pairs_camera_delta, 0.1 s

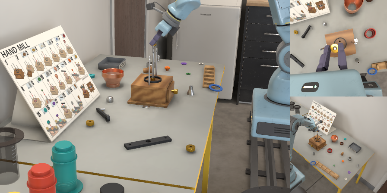R 35 -206 1502, -58 70 42, 25 -34 91, 21. Base. Camera 1312, 2 -94 -35

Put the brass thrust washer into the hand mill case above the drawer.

position x=+0 y=+15 z=+6 grip=-20
